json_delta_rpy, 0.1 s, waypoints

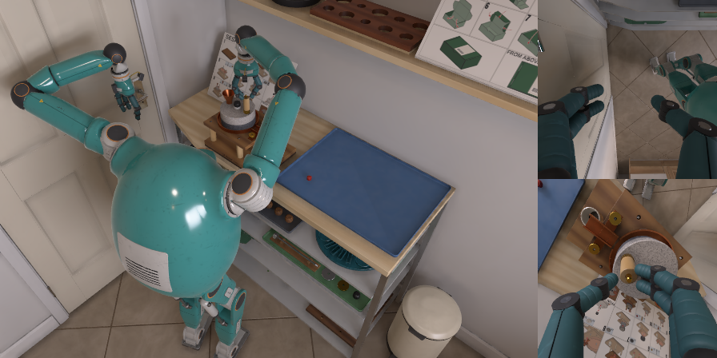R 490 24 273, 0 3 -100, -45 89 3, 21, tips 0 -20 146, 12 17 147, -12 19 147. L 249 380 241, -1 0 -100, -33 -94 0, 59, tips 0 39 145, 12 -37 146, -12 -38 146. Base. Camera -655 -622 1198, 62 30 -73, 43 -90 0

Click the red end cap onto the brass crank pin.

{"right": {"position": {"x": -2.4, "y": -11.9, "z": 29.1}, "rotation": {"roll": -0.8, "pitch": 0.2, "yaw": 0.0}, "grip": 0.23, "thumb": {"thumb_x": 0.0, "thumb_y": -3.3, "thumb_z": 0.0}, "index": {"index_x": 0.0, "index_y": 5.3, "index_z": 0.0}, "middle": {"middle_x": 0.0, "middle_y": 3.0, "middle_z": 0.0}}, "left": {"position": {"x": 0.0, "y": -0.8, "z": 0.3}, "thumb": {"thumb_x": 0.0, "thumb_y": -0.5, "thumb_z": -0.1}, "index": {"index_x": 0.0, "index_y": -0.6, "index_z": -0.1}, "middle": {"middle_x": 0.0, "middle_y": -0.3, "middle_z": 0.0}}, "base": {"forward": 0.0, "left": 0.1, "turn_left": 0.0}}
